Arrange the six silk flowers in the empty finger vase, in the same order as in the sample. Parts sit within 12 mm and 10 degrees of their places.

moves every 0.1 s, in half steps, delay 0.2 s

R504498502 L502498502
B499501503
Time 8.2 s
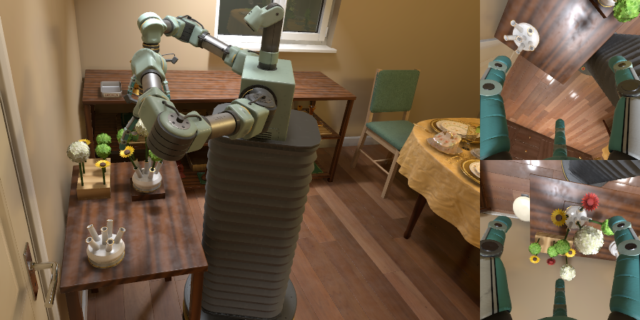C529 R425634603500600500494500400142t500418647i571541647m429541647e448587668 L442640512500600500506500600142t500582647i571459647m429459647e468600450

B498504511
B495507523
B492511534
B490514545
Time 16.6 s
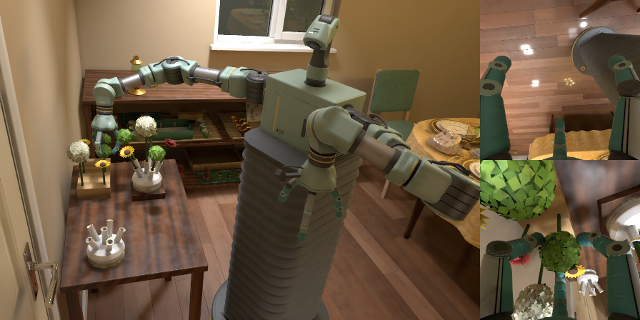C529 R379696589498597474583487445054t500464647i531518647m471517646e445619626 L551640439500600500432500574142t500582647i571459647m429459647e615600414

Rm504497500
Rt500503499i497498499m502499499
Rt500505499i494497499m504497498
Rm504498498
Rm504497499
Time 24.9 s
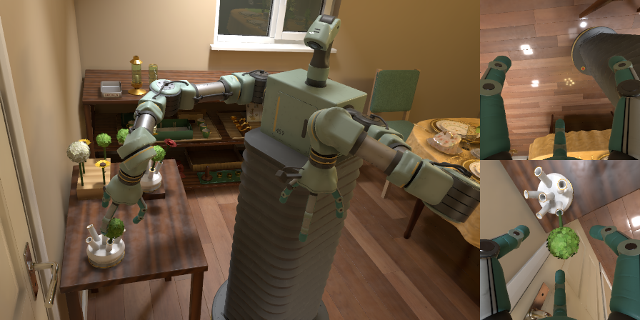C529 R426676467470595507568527432097t500443647i549528647m451528647e449609533 L552640438500600500432500574142t500582647i571459647m429459647e615600414

R444456626504476500500
R443462632506474500500
R443468634506472500500
R445470634506470502500
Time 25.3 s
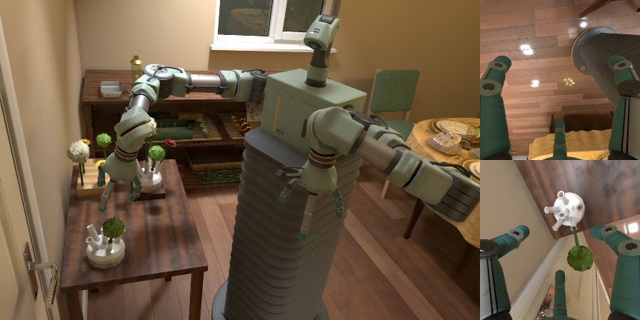C529 R419668483469595506574528439097t500443647i549528647m451528647e441603550 L552640439500600500432500574142t500582647i571459647m429459647e615600414

R447474636506468500500
R447476636506466500500
R449482636508466501500
R449484636508466503500
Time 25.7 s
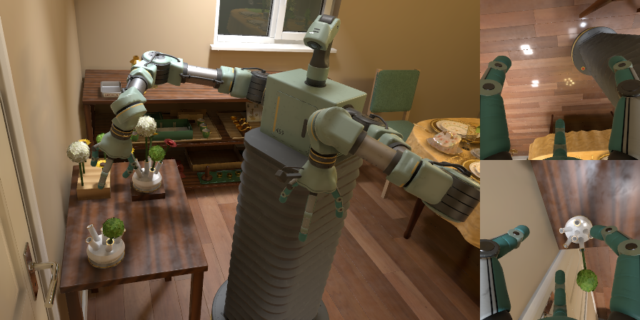C529 R409663506468595503584530455097t500443647i549528647m451528647e435599577 L552640439500600500432500574142t500582647i571459647m429459647e615600415

R449490636508466503500
R449494638506464502500
R447500636506464500500
R445506636506464500500
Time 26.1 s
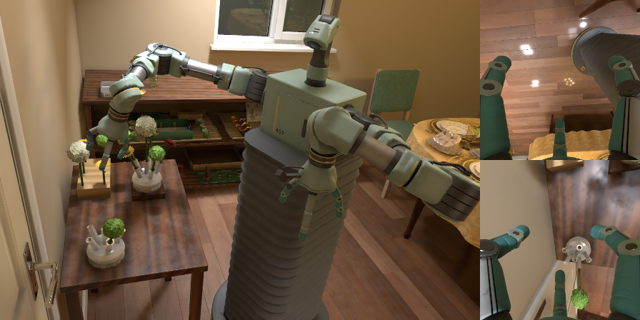C529 R402661524467594501590532470097t500443647i549528647m451528647e435598593 L552640439500600500432500574142t500582647i571459647m429459647e615600415

R443512634508466501500
R441518632506466502500
R437528627506468502500
R436536625506468502500e528526571
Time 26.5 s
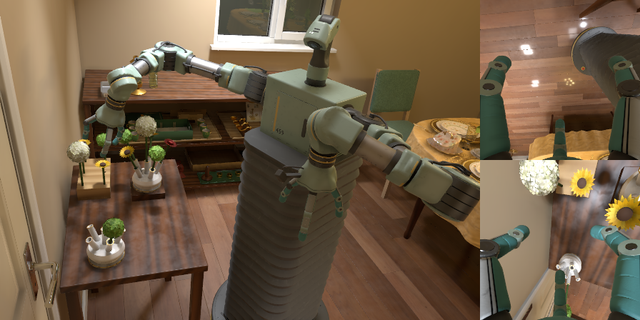C529 R393662545467594497594533489097t500443647i549528647m451528647e439601613 L552640439500600500432500574142t500582647i571459647m429459647e615600415

R434546621506470502500e524522554
R430552615506472502500
R429562607506474502500
R430570597506476502500
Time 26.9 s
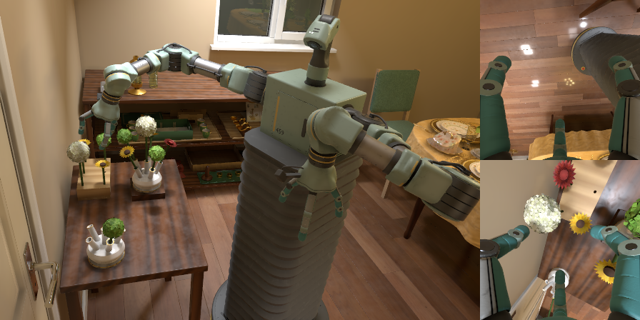C529 R383668565467594494594534507097t500443647i549528647m451528647e444606625 L551640439500600500432500574142t500582647i571459647m429459647e615600414

R435576581504482502500 L502498500
R443578564
R455568540
R468556523
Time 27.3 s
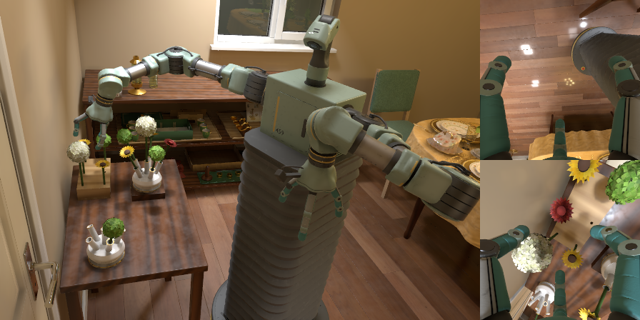C529 R372679580467594492592534520097t500443647i549528647m451528647e445610628 L551640439500600500432500574142t500582647i571459647m429459647e615600414

R483534511
hold
R500504500
hold
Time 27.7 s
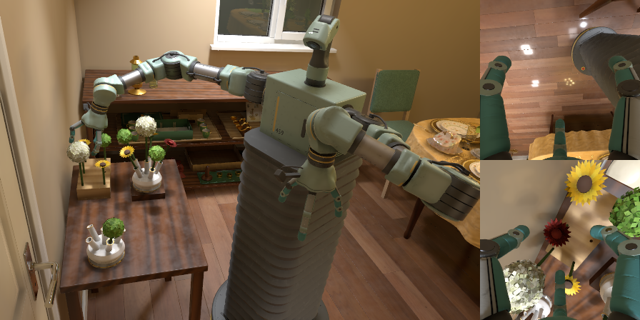C529 R365689586467594492591534522097t500443647i549528647m451528647e443614625 L551640439500600500432500574142t500582647i571459647m429459647e615600414

hold
hold
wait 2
R504496498
hold
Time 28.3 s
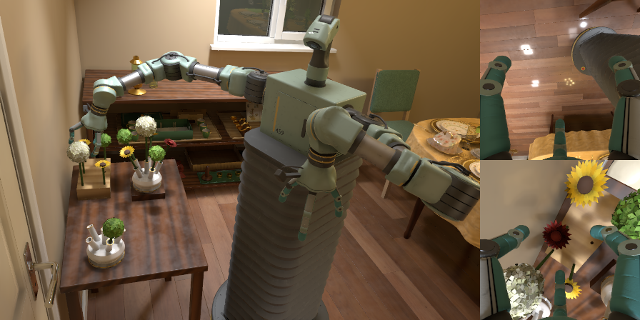C529 R365690586467594492591534522097t500443647i549528647m451528647e443614624 L551640439500600500432500574142t500582647i571459647m429459647e615600414

R506494497
hold
R504496498
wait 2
R496512500t500505500i496498500m504497500
R490528501
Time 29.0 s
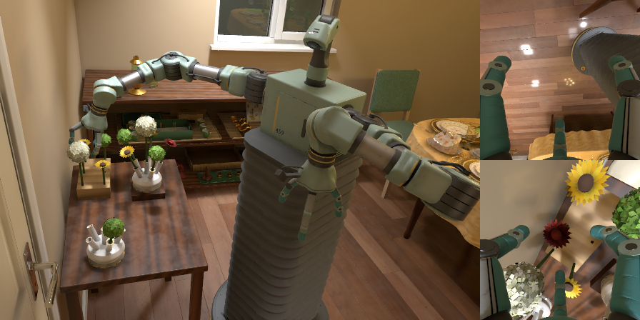C529 R365690585467594492591534522097t500443647i549528647m451528647e443614624 L551640439500600500432500574142t500582647i571459647m429459647e615600414

R482546499i496498500m504497500
R478558498t500502500i497498500m503498500
R478564494t500501500i497498500m503498500
R478566496t500510499i486492498m514492498
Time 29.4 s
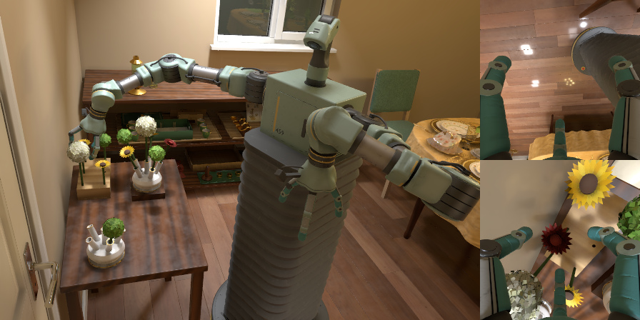C529 R362696585467594492591534522088t500448647i545526647m455525647e441617620 L551640439500600500432500574142t500582647i571459647m429459647e615600414

R482556495t500504500i495497500m505497500
R486544497t500499500i502501500m498502500
R494526498t500496501
Rt500497500
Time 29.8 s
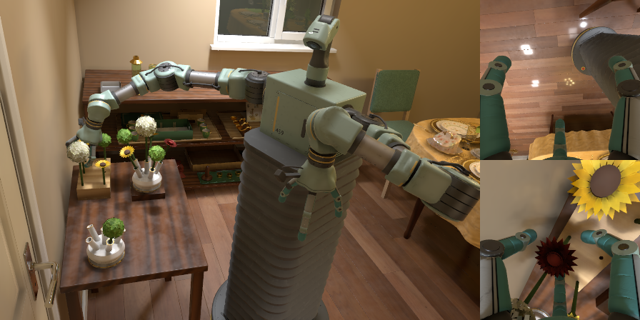C529 R359706584467594492591534522074t500453646i538522646m462522646e439622613 L551640439500600500432500574142t500582647i571459647m429459647e615600414

hold
R502498500
hold
hold
Ri491495500m509495500
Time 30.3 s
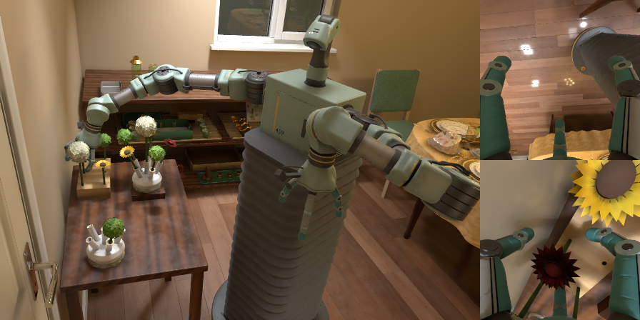C529 R358708584467594492591534522083t500450646i543525646m457525646e439624612 L551640439500600500432500574142t500582647i571459647m429459647e615600414

Ri492496502m508495502
Ri494497503m506496503
Ri494496503m506496503
Ri494496502m506496502
Ri492495501m508495501
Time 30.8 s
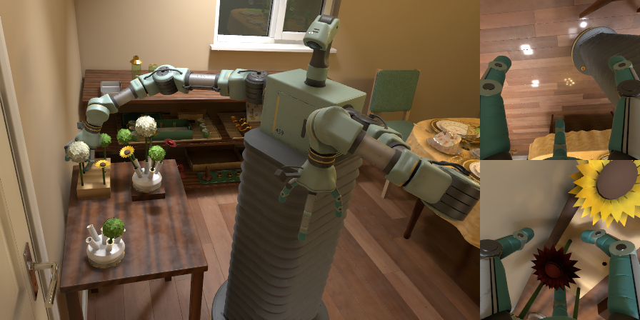C529 R358708584467594492591534522073t500450646i536521648m464521648e439624612 L551640439500600500432500574142t500582647i571459647m429459647e615600414

Ri491495500m509495500
Ri490495500m510495500
Ri490494499m510494499
Ri490494499m510494499
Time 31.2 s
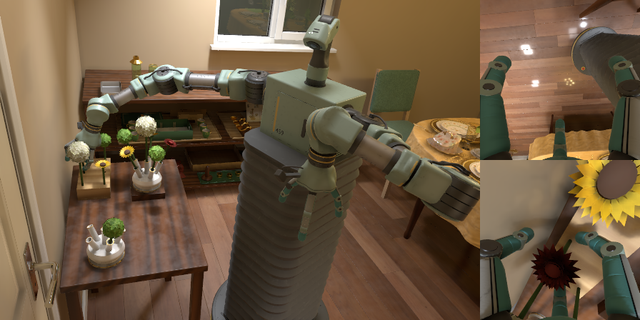C529 R358708584467594492591534522059t500450646i527515650m473515650e439624612 L551640439500600500432500574142t500582647i571459647m429459647e615600414

Ri489494498m511494498
Ri489494497m511494497
hold
hold
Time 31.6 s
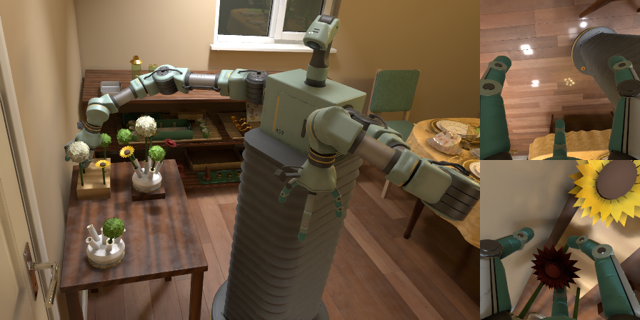C529 R358708584467594492591534522043t500450646i517510649m483509649e439624612 L551640439500600500432500574142t500582647i571459647m429459647e615600414

Ri496498499m504498499
Ri494497498m505497498
Ri492496498m507497498
Ri491496497m509497497
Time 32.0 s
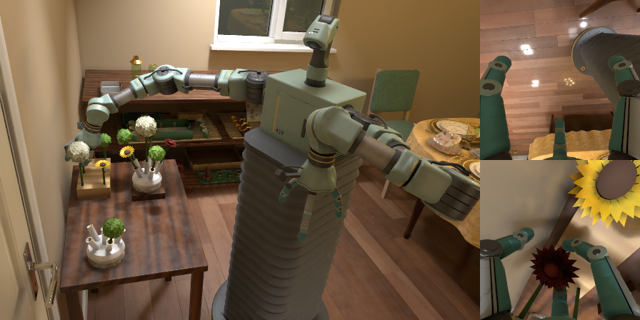C529 R358708584467594492591534522033t500450646i511506647m490505647e439624612 L551640439500600500432500574142t500582647i571459647m429459647e615600414

Ri490497496m510497496
R502494498i490498494m511498494
R502480498
R502460498
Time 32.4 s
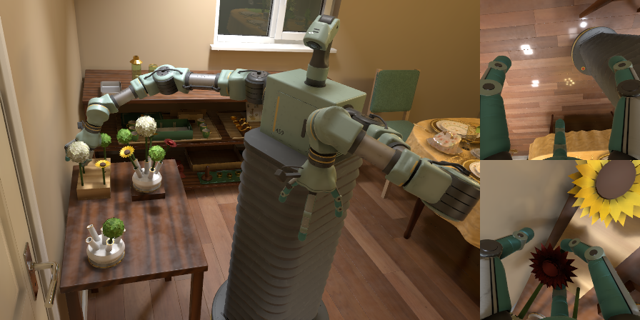C529 R358708584467594492591534522031t500450646i509504648m490504648e439624612 L551640439500600500432500574142t500582647i571459647m429459647e615600414

R504434500
R504412500
R512402499
R524400496
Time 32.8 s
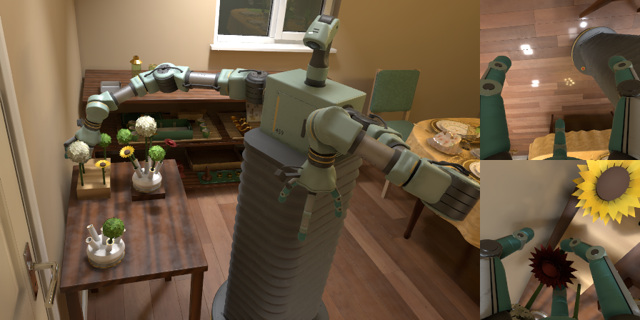C529 R358704584467594492591534522031t500450646i509504647m491504647e439622613 L551640439500600500432500574142t500582647i571459647m429459647e615600414

R543398489
R562392481e526450554
R579390472e526452554
R589392463
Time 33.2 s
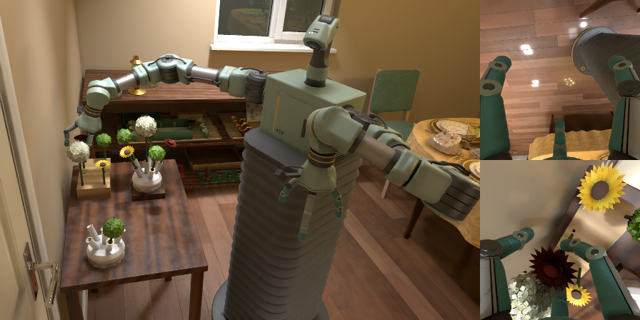C529 R361689583466594492591534522030t500450646i509504646m491504646e441614620 L551640439500600500432500574142t500582647i571459647m429459647e615600414

R594398452500504498500
R595408440498512494500
R593422421497520490500
R590438407495526488500
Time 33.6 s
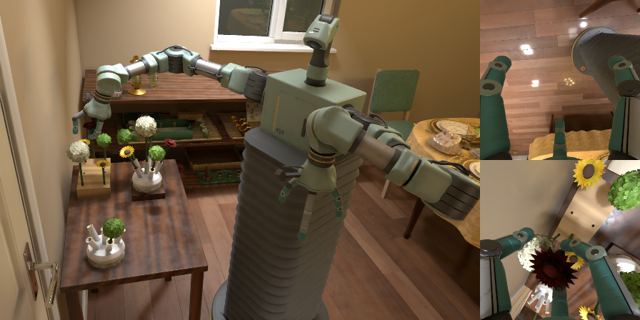C529 R375671577466594492592534521030t500450646i509504646m491504646e446607630 L551640439500600500432500574142t500582647i571459647m429459647e615600414

R583458390495532486500
R576476382493536483500
R570494375494540481500e462472403
R565508373494540479500
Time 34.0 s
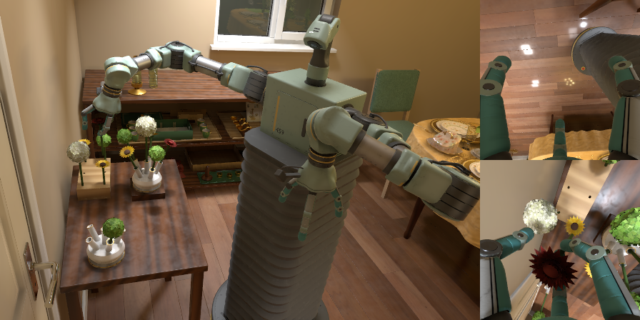C529 R387662565471595494595530509030t500450646i509504646m491504646e445603626 L551640439500600500432500574142t500582647i571459647m429459647e615600414

R563518371494540481500
R561524371494540481500
R559530372493540483500
R559534372491538483500
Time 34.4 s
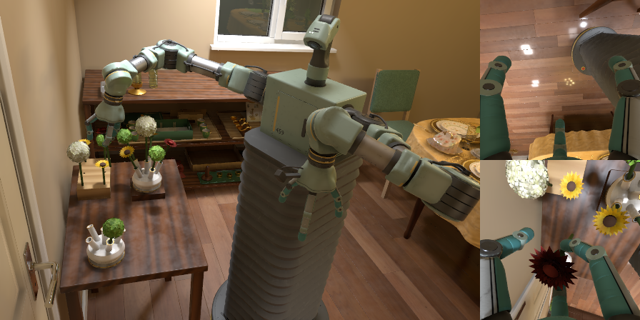C529 R397663545479598496597520488030t500450646i509504646m491504646e439600611 L551640439500600500432500574142t500582647i571459647m429459647e615600414

R558538374493534485500
R560540377493528487500
R558538384495520492500
R553536396
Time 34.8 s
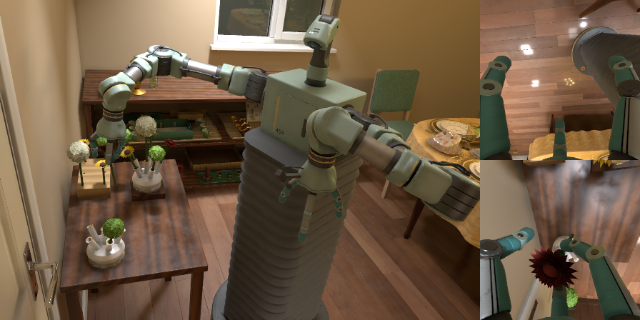C529 R407669522488599496593510465030t500450646i509504646m491504646e434603590 L551640439500600500432500574142t500582647i571459647m429459647e615600414

R543530415498504498500
R533522435
R521514460
hold
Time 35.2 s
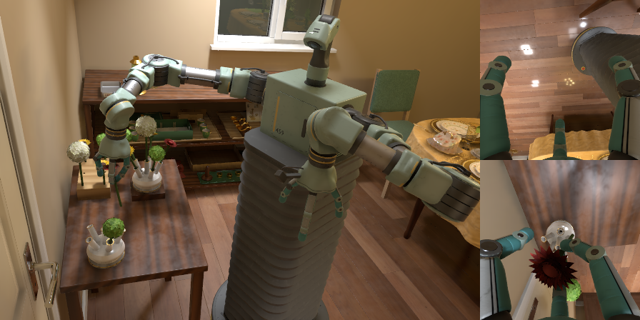C529 R414674507491599495591507459030t500450646i509504646m491504646e434606579 L551640439500600500432500574142t500582647i571459647m429459647e615600414

hold
hold
R502498502
hold
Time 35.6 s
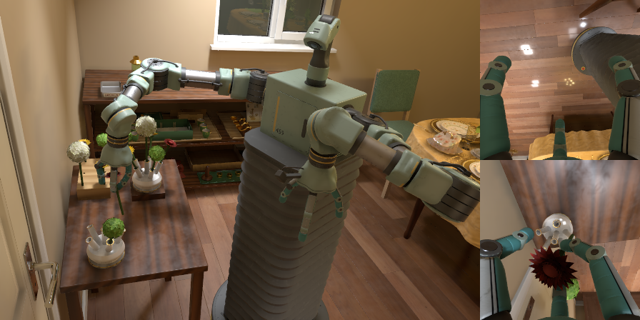C529 R416676502491599495591506459030t500450646i509504646m491504646e434607574 L552640439500600500432500574142t500582647i571459647m429459647e615600414

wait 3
R500498504
hold
hold
R502498504
hold
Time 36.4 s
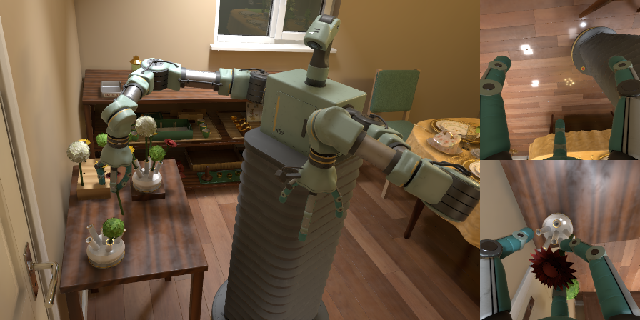C529 R416677502491599495591506459030t500450646i509504646m491504646e434607574 L552640439500600500432500574142t500582647i571459647m429459647e615600414

hold
hold
B503499500
B511494500
B522488500
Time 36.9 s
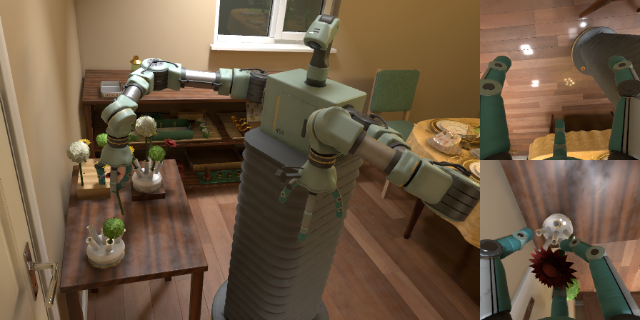C529 R416676502491599495591506459030t500450646i509504646m491504646e434607574 L551640439500600500432500574142t500582647i571459647m429459647e614600414

B533482500
B539479500
B539479500
B534482500
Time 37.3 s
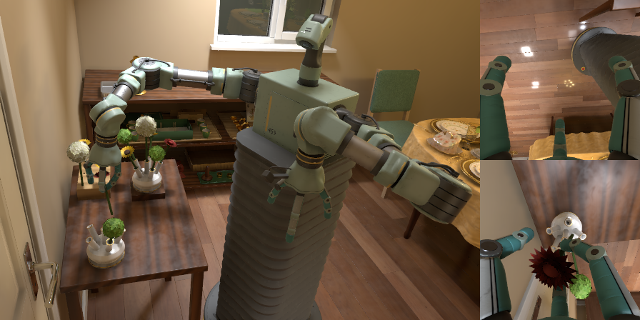C529 R405676499490599495591507459030t500450646i509504646m491504646e425607571 L541640436499600500432499574142t500582647i571459647m429459647e605600412

B525487500
B512494501
hold
hold
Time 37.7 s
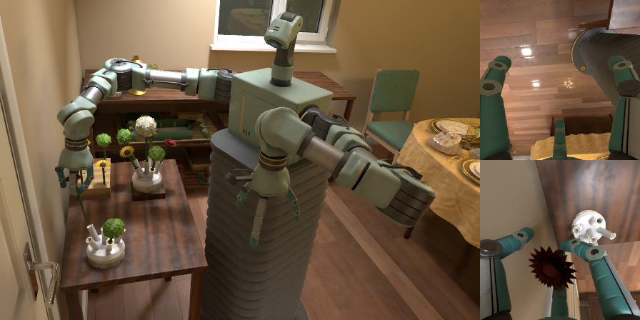C529 R388678495492600495591506459030t500450646i509504646m491504646e409607568 L523640432501600500432500574142t500582647i571459647m429459647e590600408

hold
hold
hold
hold
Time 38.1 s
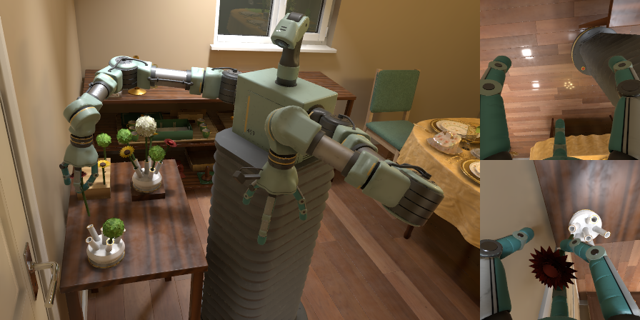C529 R392676496490599495591507459030t500450646i509504646m491504646e409607567 L528640432499600500432500574142t500582647i571459647m429459647e589600408

hold
hold
hold
hold
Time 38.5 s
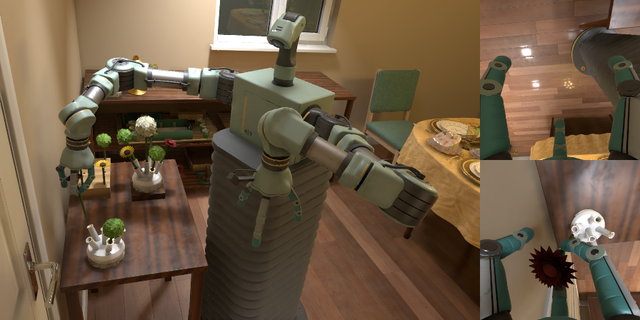C529 R390677495491599495591506459030t500450646i509504646m491504646e409607567 L525640432500600500432500574142t500582647i571459647m429459647e589600408

hold
hold
hold
R511486507
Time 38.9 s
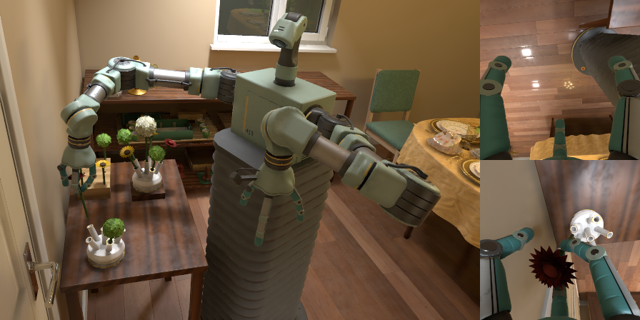C529 R390676495491599495591506459030t500450646i509504646m491504646e409607567 L526640432500600500432500574142t500582647i571459647m429459647e589600408

R523476512
R533472519
R536478523
R528496526
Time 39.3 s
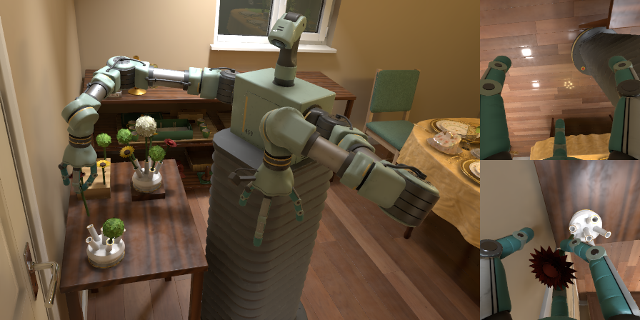C529 R392675496491599495591506459030t500450646i509504646m491504646e409606568 L526640432500600500432500574142t500582647i571459647m429459647e589600408

R516514523500502500500
R497528512
R480534498
R471532488
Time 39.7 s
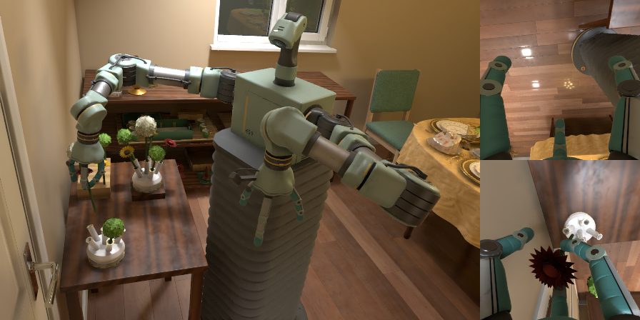C529 R396675499491599495591507459030t500450646i509504646m491504646e408606572 L526640432500600500432500574142t500582647i571459647m429459647e589600408

R469526481
R479516484
hold
hold
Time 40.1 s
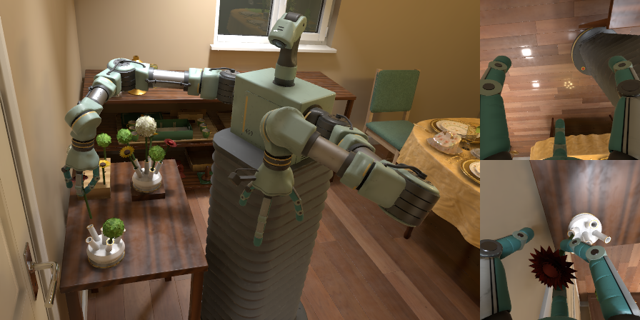C529 R391680497491599495591506459030t500450646i509504646m491504646e408609570 L526640432500600500432500574142t500582647i571459647m429459647e589600408

hold
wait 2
R500502500
R500508498500500498500
R500518496500500496500
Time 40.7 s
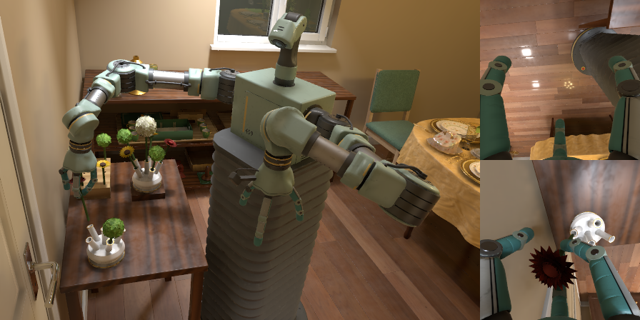C529 R391681497491599495591507459030t500450646i509504646m491504646e408610568 L526640432500600500432500574142t500582647i571459647m429459647e589600408

R502526496501498492500
R503534492503498488500
R503540490503496486500
R503546488505496484500
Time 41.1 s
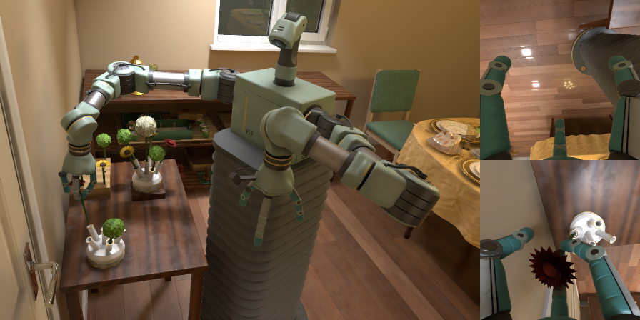C529 R391684496493600496591504459030t500450646i509504646m491504646e409612566 L526640432500600500432500574142t500582647i571459647m429459647e589600408

R503548488505494482500
R507544491
R507536493503496490500
R508522497
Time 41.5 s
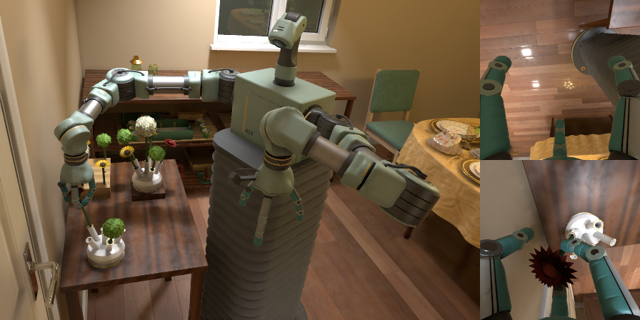C529 R391691494502600498592497461030t500450646i509504646m491504646e410617561 L526640432500600500432500574142t500582647i571459647m429459647e589600408

hold
R504502500
R502500502
hold
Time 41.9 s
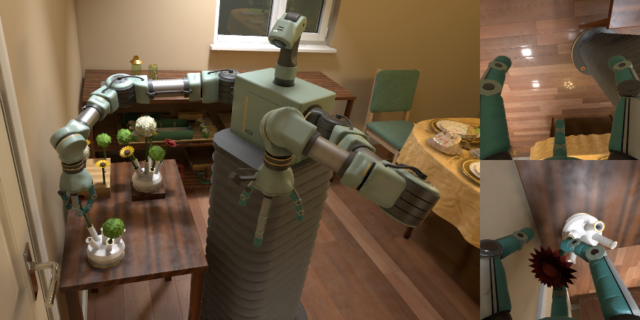C529 R392695493505600499593495462030t500450646i509504646m491504646e410619559 L526640432500600500432500574142t500582647i571459647m429459647e589600408

hold
R502496502i499501500m500501500
R502494502i500501500
R502492502t500499500
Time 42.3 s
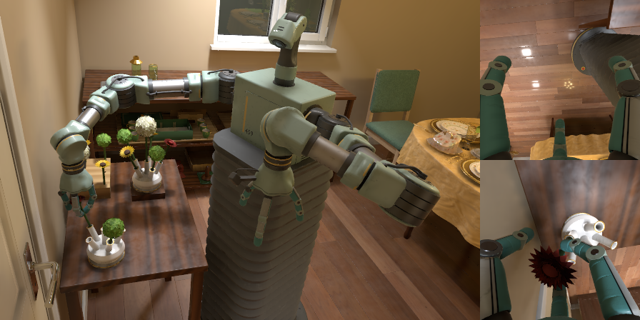C529 R392695493505600499593495463030t500450646i509504646m491504646e410619559 L526640432500600500432500574142t500582647i571459647m429459647e589600408

R502490502t500497500i501501500m499501500
R502490502t500496500i502501499m498501499
R500490502t500495500i503502499m497502499
R500488502t500489500i517511500m483510500
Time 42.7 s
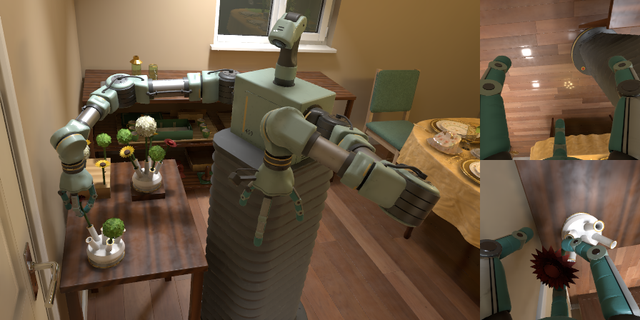C529 R392695493505600499593495462035t500448646i511505647m489505647e410619559 L526640432500600500432500574142t500582647i571459647m429459647e589600408

R500486502t500483500i531519500m469519500
R502482502t500484500i534521500m466521500
R502478504t500489500
R500464504t500496500
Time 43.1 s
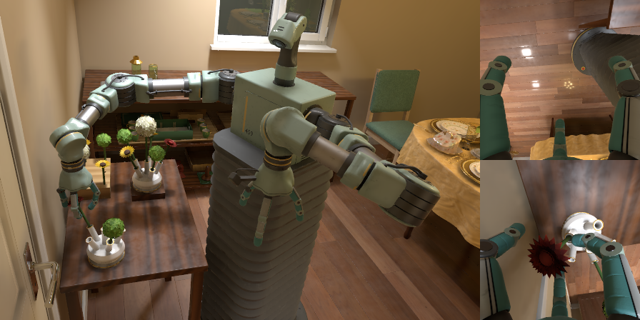C529 R392693493505600499593495462075t500434647i531517647m469517647e410618559 L526640432500600500432500574142t500582647i571459647m429459647e589600408

R500452504t500502500m495503500
R498438504t500506500
R498432506t500507500
R496436524500496498500t500507500
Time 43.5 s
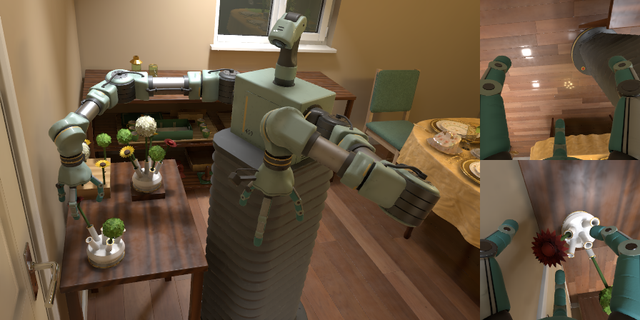C529 R391687493505600499593495462106t500430647i549528646m451528647e410614560 L526640432500600500432500574142t500582647i571459647m429459647e589600408

R494446546500490498500t500506500
R491454580500480496500t500506500
R489456605502472496500t500507500
R488456625502464494500
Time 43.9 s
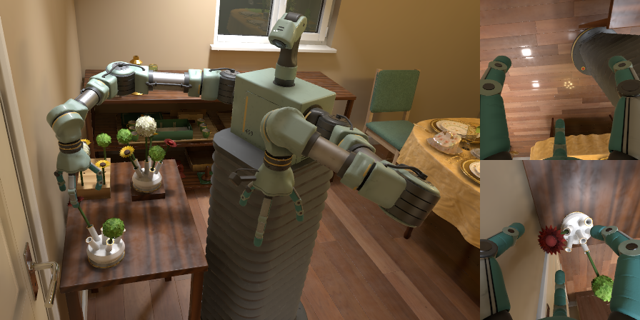C529 R391679496506600499594494465101t500437647i549528646m451528647e409609563 L526640432500600500432500574142t500582647i571459647m429459647e589600408

R487458635502458494500
R487458639503454492500
R487460639503452492500
R487462635503450492500
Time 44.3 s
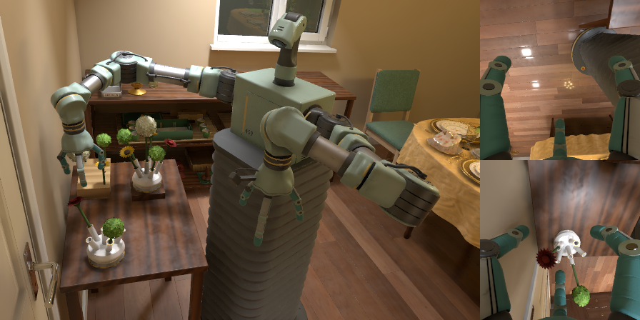C529 R388672515508600502598492484097t500443647i549528646m451528647e408605578 L526640432500600500432500574142t500582647i571459647m429459647e589600408

R487464633503450492500
R485466629503450492500
R486468627503450490500
R484472625503448492500
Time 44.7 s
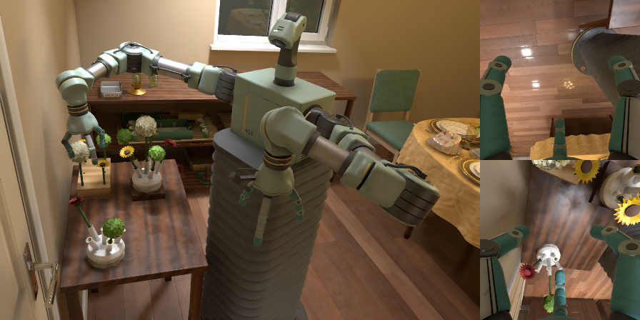C529 R386667537511599505599488510097t500443647i549528646m451528647e411601595 L526640432500600500432500574142t500582647i571459647m429459647e589600408

R484476625503448492500
R482482627503448492500
R480488627503450492500
R477500629503450492500
